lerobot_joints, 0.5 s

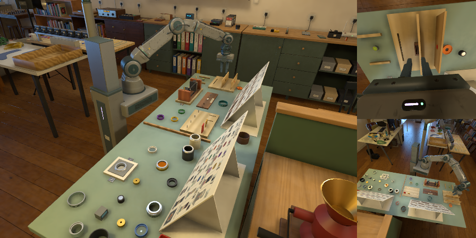R joints 29 49 -20 63 14 69 -59, 563 -417 113, 1 -4 -100, 20 -98 4, 24. Torso joints 490. Base. Camera -871 -1046 680, 68 49 -54, 59 -81 2
{"j1.pos": 29.3, "j2.pos": 48.6, "j3.pos": -19.6, "j4.pos": 62.7, "j5.pos": 14.4, "j6.pos": 69.3, "j7.pos": -58.9, "grip.pos": 22, "t1.pos": 489.7, "forward.pos": 0.0, "left.pos": 0.0, "turn_left.pos": 0.0}

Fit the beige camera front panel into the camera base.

{"j1.pos": 30.1, "j2.pos": 52.6, "j3.pos": -19.0, "j4.pos": 57.4, "j5.pos": 14.8, "j6.pos": 69.7, "j7.pos": -58.1, "grip.pos": 22, "t1.pos": 489.7, "forward.pos": 0.0, "left.pos": 0.0, "turn_left.pos": 0.0}
